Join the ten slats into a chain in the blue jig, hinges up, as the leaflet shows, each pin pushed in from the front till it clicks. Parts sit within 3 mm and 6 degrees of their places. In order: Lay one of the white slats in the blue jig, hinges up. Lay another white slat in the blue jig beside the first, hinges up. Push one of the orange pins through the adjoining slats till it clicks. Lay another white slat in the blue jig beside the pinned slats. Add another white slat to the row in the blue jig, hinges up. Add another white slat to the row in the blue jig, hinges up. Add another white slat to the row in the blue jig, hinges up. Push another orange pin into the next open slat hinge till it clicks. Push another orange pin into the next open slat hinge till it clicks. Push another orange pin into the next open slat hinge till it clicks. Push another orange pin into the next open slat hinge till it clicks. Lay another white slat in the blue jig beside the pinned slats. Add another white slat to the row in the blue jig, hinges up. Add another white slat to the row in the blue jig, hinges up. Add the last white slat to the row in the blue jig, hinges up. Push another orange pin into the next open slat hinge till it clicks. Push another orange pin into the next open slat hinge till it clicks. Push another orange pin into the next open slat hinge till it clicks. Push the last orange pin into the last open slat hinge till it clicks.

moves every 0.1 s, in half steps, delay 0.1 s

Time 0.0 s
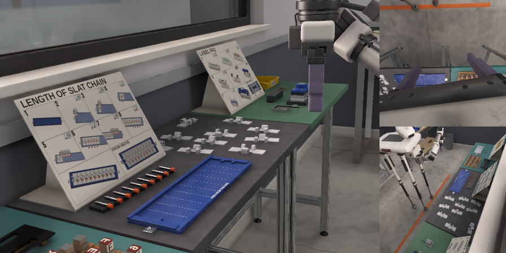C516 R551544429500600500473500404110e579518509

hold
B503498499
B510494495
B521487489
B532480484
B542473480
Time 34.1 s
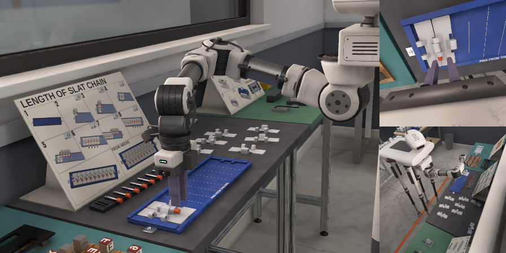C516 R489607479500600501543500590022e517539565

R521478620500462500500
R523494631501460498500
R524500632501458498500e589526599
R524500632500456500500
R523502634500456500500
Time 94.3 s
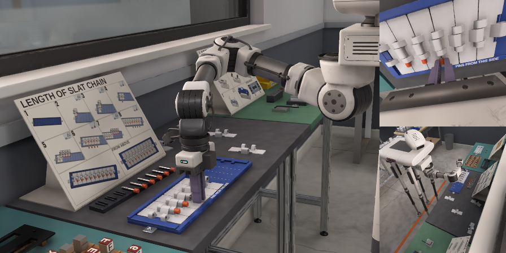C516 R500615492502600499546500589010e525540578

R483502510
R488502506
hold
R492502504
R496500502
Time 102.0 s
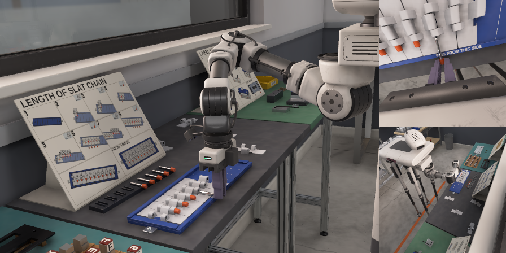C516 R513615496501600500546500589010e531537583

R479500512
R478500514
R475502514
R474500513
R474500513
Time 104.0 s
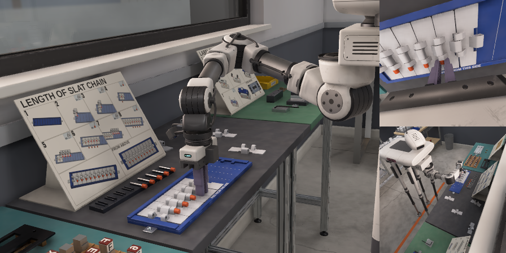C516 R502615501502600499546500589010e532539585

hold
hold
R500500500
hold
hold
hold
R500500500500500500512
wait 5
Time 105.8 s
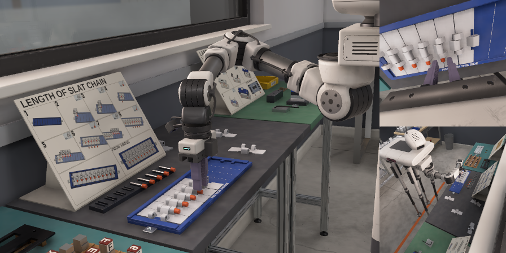C516 R501609502501600499546500589022e533537585

R462454515498504496500
R445480522498504496500
R421498532496506492500
R404502540495506489500
R395502541494508491500
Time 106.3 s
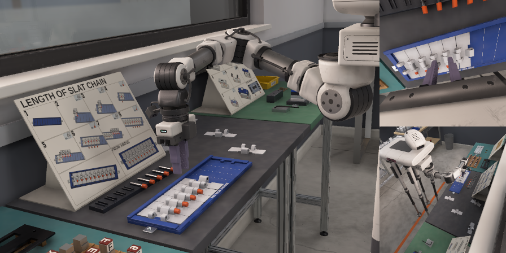C516 R490602506505600498549500587025e534536585

R401504540496508492500
R421512532495506494500
R441526525496504495500
R465536515
R484540506
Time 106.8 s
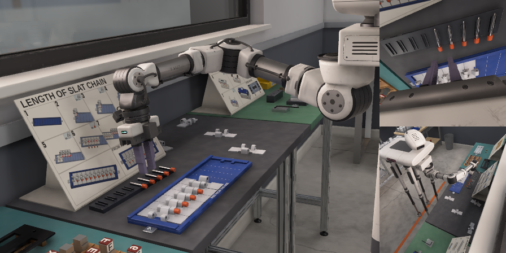C516 R467605515512599492554500584025e527542581

R496528502
R500512500
hold
hold
hold
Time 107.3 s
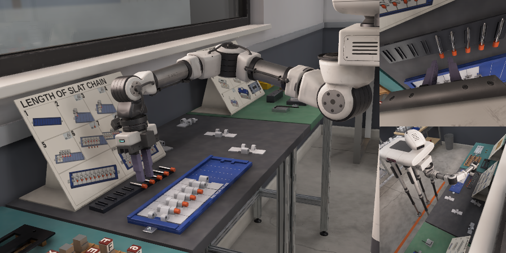C516 R466609515512599492554500584025e526545581

R498512499
R498526499
R501534498
R501528498
R500516500
hold
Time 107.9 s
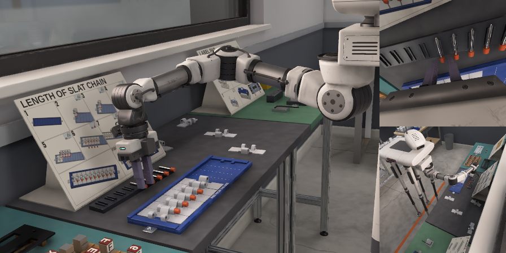C516 R466614515512599492554500584025e526548581

hold
R500500500500500500476
hold
hold
hold
hold
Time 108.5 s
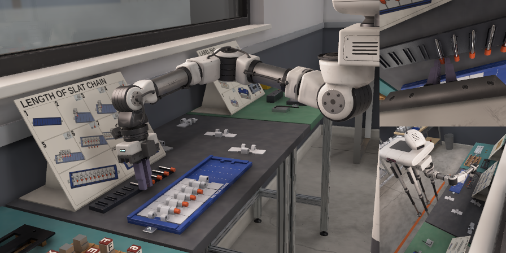C516 R466615515512599492554500584010e525548581

hold
hold
hold
R503474500e503496502
R507448497
R521432495
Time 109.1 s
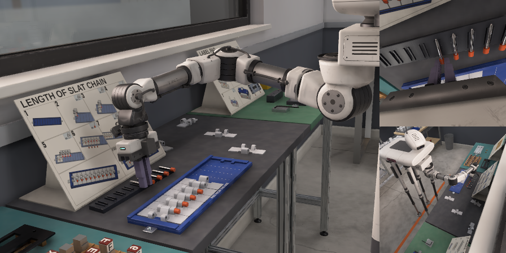C516 R466612515512599492554500584010e526548581

R540438492500498500500
R570464484498496499500
R594490478500494497500
R617506473500494497500
R628508471501494498500
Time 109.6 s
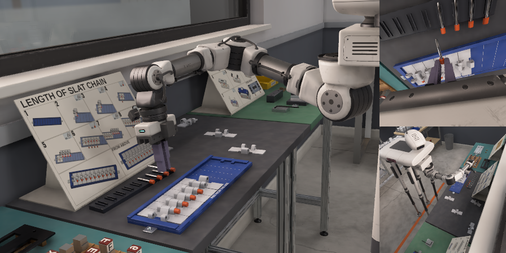C516 R482603512512599493552500586010e532541585

R637508469498494499500
R635510468500494497500
R617520473500494497500e520500517
R594532478
R556542486498496499500
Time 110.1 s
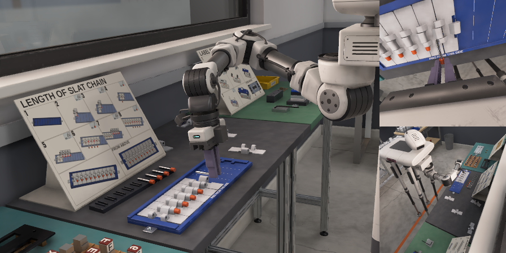C516 R513606505513599494547499588010e540537591

R529546494
R510532497
hold
hold
hold
R497504500
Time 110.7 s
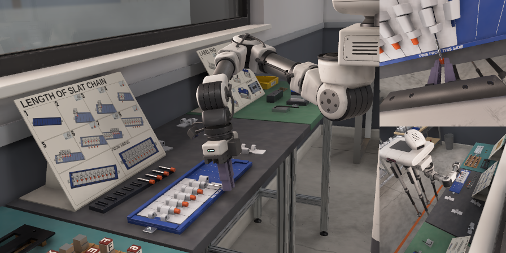C516 R519614504513599493546500589010e540541592

R494508501
R490508503
R489504505
R485502507
R484500508
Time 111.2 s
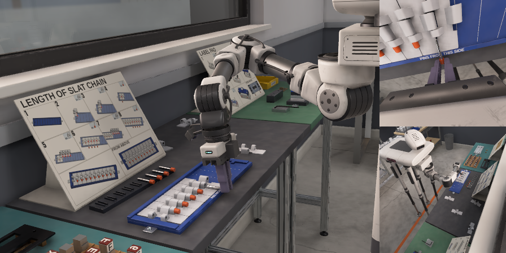C516 R518615504514599493546500589010e539541592

R480500511
R476500513
R474500513
R472500515
R474500516
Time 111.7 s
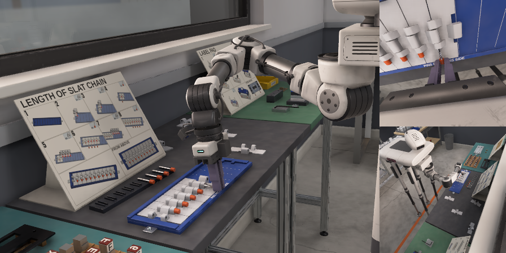C516 R513615507514599493546500589010e540542593

R474500516500502500500
R471500516
R474502513
R479502512
R484502508
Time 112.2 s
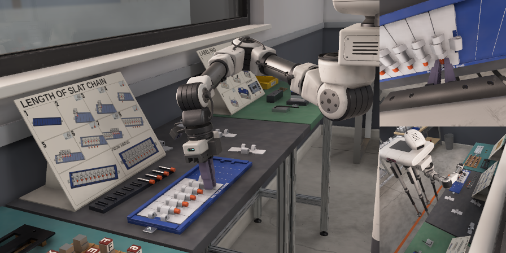C516 R507615509515599492547500588010e540543593

R487502508
R488502506
R491502506
R495502504
hold
hold
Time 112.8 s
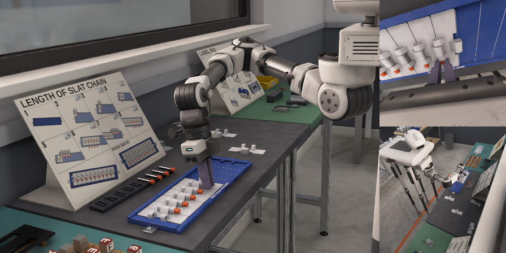C516 R507615510515599492547500588010e540543593

R500500500500500500500
hold
hold
hold
R499500502500500500512
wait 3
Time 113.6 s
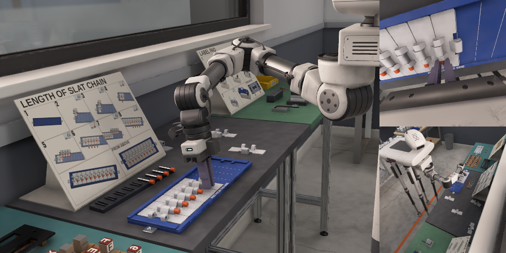C516 R507615510515599492547500588010e540543593

hold
hold
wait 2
R498478503502502501500
R494454513502506504500
R488438531502516504500
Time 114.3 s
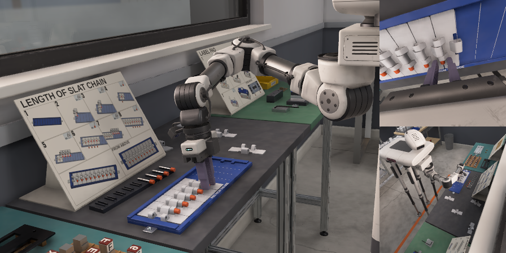C516 R507615510515599492547500588022e540542593

R485440553500528503514
R478458583500542503500
R472480605502556504500
R469496620504564505500
R467502626505566503500
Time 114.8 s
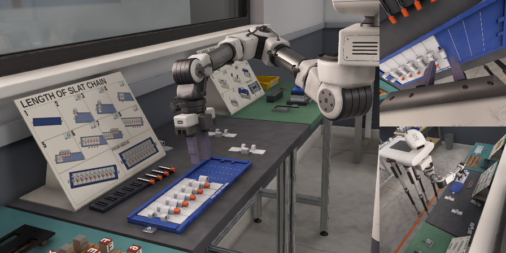C516 R502602525509599490570501572036e555535600

R465502629506568502500
R465502629504568501500e556498518
R463502628504566501500
R463504628504566501500e533518516
R462502627506566502500e521528515
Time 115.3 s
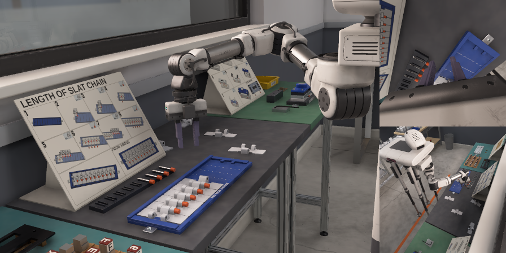C516 R493602557502600491598500521036e571534606

R461502624506564502500e512524511
R459502618504560501500
R453500609506556499500
R443500604507556497500
R437500603507554497500
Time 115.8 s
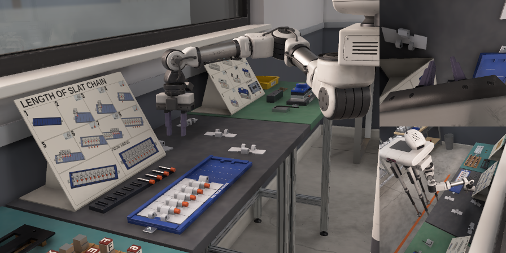C516 R483603587498600495595501468036e573538607

R440510592507550497500
R447522575507542497500
R464534548504526498500
R480538525503514500500
R493526507
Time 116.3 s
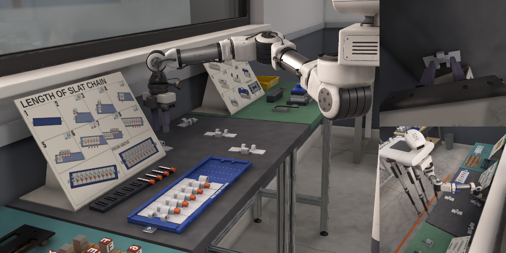C516 R470606608499600500575500434036e560541604

R496510502
R498500499
hold
hold
R501516496500498500500
R502532494
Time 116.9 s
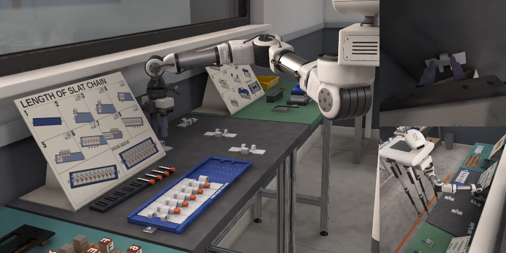C516 R469609609499600500574501433036e559543604

R501540496
R501534498
R500520500
hold
hold
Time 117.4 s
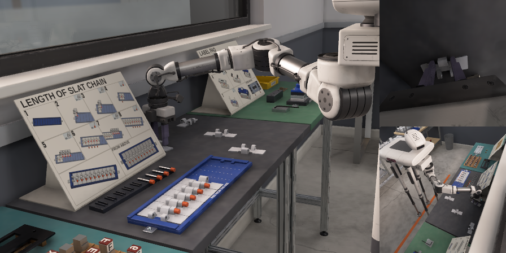C516 R469617608499600500575501433036e559546605

R500500500500500500474
hold
hold
hold
hold
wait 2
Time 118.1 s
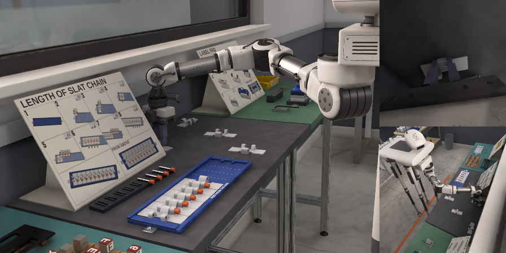C516 R469617608499600500575501433021e559546605

hold
R501474498
R505448496
R514428490500498500500
R527432482
R544452470498496499500
R562476458498494499500
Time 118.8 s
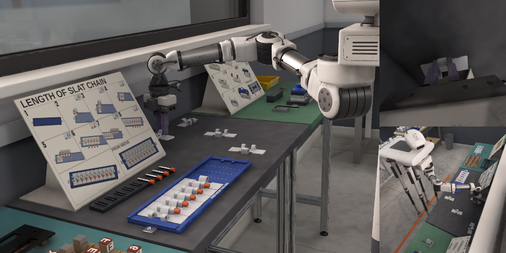C516 R472605607499600501575501434021e562539605

R584490444498492499500e580478515
R598492434500490500500e590480515
R604492429498490499500e592504519
R598492434498490499500e581508513
R577494449e563508508
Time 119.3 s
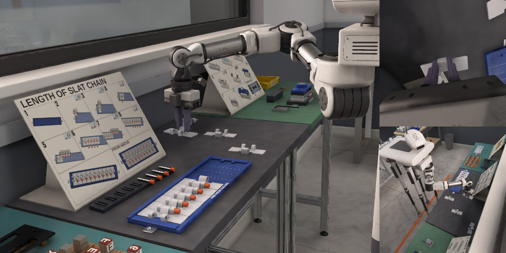C516 R490601595499600501579501439021e581534608

R551496465498496499500e543494501
R527498480e520496499
R510500493500498500500
hold
hold
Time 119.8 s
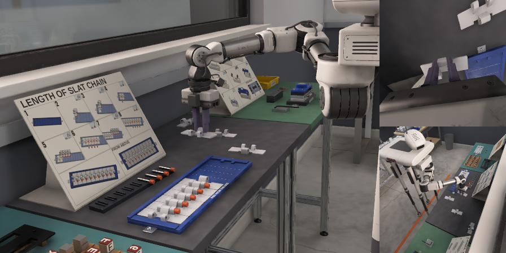C516 R504600585499600500582500442021e592534608

hold
B499502500
B497507500
B493516500
B489525500
B485532499
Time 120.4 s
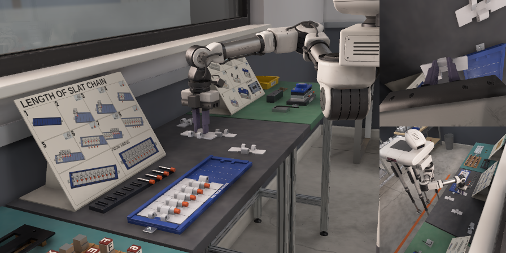C516 R504600581499600500582501442021e591534606

B483537499
B482540499
B482541499
B482541499
B483538499
